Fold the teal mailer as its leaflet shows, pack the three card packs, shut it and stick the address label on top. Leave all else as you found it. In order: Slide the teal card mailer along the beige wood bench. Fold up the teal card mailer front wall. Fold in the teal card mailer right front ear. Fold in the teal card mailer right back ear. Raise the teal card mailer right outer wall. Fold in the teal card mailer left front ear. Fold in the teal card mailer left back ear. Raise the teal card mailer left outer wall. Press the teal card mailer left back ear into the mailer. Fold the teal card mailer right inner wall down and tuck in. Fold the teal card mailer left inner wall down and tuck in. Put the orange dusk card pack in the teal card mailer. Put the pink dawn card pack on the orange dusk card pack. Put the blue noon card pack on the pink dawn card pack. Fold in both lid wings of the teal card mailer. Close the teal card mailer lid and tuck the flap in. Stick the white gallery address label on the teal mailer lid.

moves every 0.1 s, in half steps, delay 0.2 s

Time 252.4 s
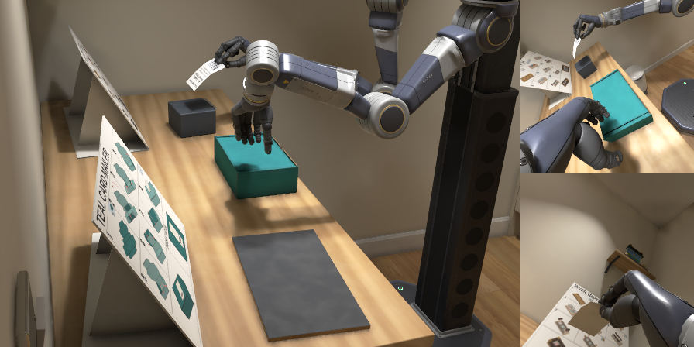C525 R473627694413533463470406486000t515539624i523550626m506551625r490542558l479541553e598653705 L504643583514599494533489406065t515492624i521412626m504413625r488413622l473415610e569623576

R500448416500504503500 Lt500504500i500501500m501500500l501500500
R509452414500504503500 Lm500499500
R524470414499504501500 L503498503i500499500m500499500
R536490414499504501500 Ll499499499
R539506430e502496569
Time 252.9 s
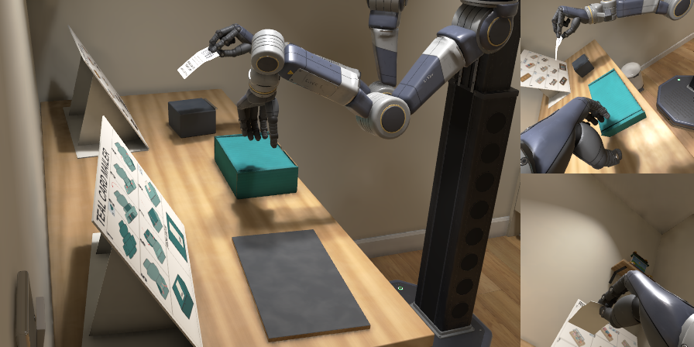C525 R472613671412532466470405488000t515539624i523550626m506551625r490542558l479541553e594654698 L507640581515598490532486406061t515491624i521415626m504414625r488414622l474416611e569622575

R534512450500502503500e494494564
R530518457500502503500 Ll499495498
R534524456499502501500
R547536445499502501500
R556548440499504501500
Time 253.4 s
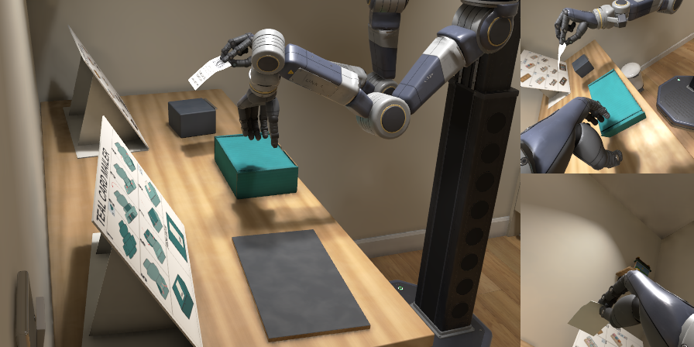C525 R481616654410530468472405490000t515539624i523550626m506551625r490542558l479541553e594652715 L507640582515598490532486406062t515492624i521415626m504414625r488414622l474417611e569622575

R558552439 L503498500
R558552439500502503500
R558552439500504503500
R557552436
R557552436500504500500
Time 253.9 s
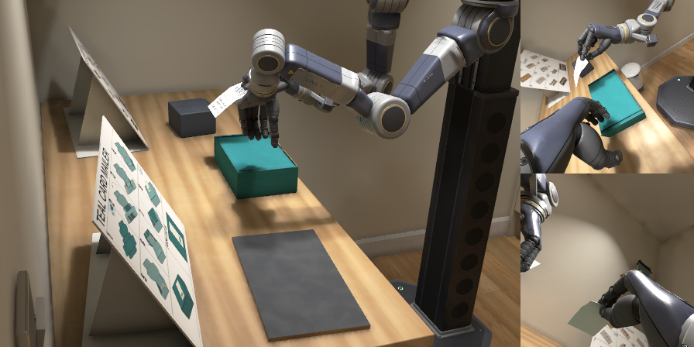C525 R496630637409528470473404491000t515539624i523550626m506551625r490542558l479541553e592651721 L507640582515598490532486406062t515492624i521415626m504414625r488414622l474416611e569622575

R548544449
R525522475
R507506495500500500500
hold
hold
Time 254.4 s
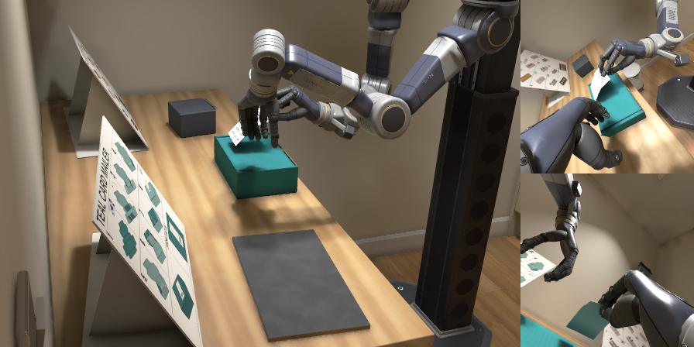C525 R507640624408528472474404492000t515539624i523550626m506551625r490542558l479541553e591653714 L507640581515598490532486406062t515492624i521415626m504414625r488414622l474416611e569622575

hold
R501498501
hold
R501500501 L500498503
R500524500 L496502523
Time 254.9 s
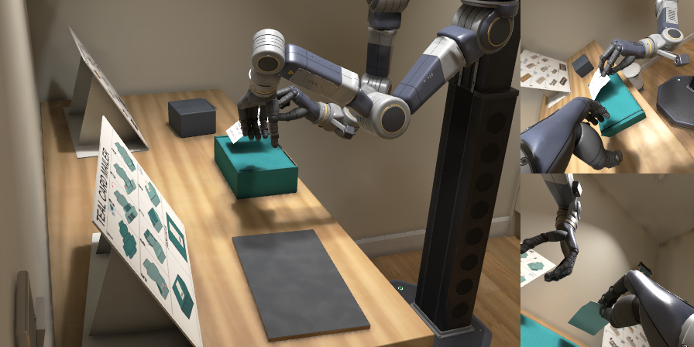C525 R507640625408528472474404492000t515539624i523550626m506551625r490542558l479541553e591653714 L507640582515598490532486406062t515492624i521415626m504414625r488414622l474416611e569622575

R500552500 L490508547
R504556504501500496500 L486512560
R510546504502500489500 L485512562
R512540505504500487500 L485510562
R513536504505500488500 L485510559
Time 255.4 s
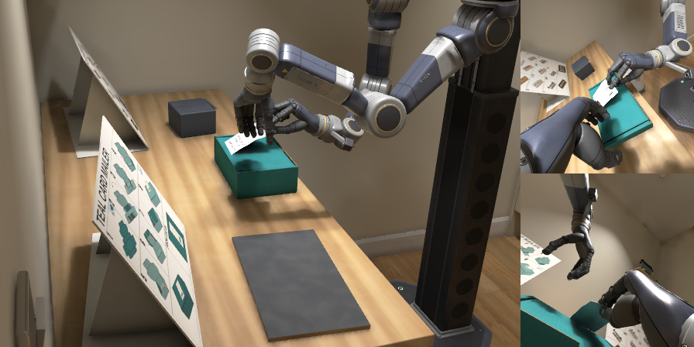C525 R507649625408529472473404491000t515539624i523550626m506551625r490542558l479541553e591653714 L504641590515598490532486406062t515492624i521415626m504414625r488414622l474416611e568623578

R509524502502500491500 L485512559
R504508501 L485512559
L489518552
L491524540
L497532524
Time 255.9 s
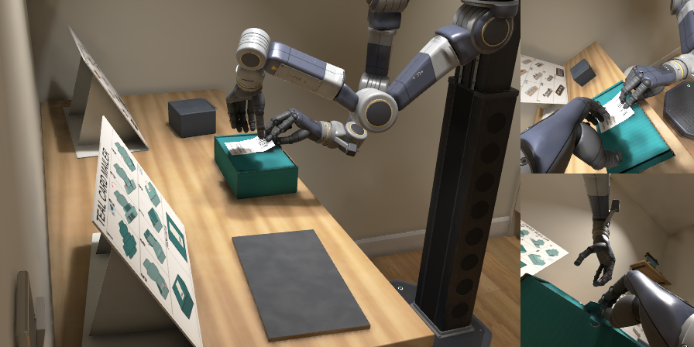C525 R509657625411538473464407489000t515539624i523550626m506551625r490542558l479541553e590652716 L499645608515598490532486406062t515492624i521415626m504414625r488414622l474416611e565623586

L500536508
L501538501
L503538500
L503530500
L503520500
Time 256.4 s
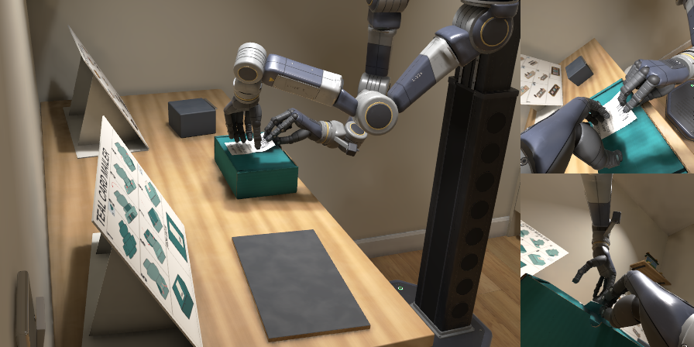C525 R509657625411538473464407489000t515539624i523550626m506551625r490542558l479541553e590652716 L498654612515598490532486406062t515492624i521415626m504414625r488414622l474416611e567626589

L501514499
L501516499
L503516497
R503498500 Li500498500m499498501
Lm499497502
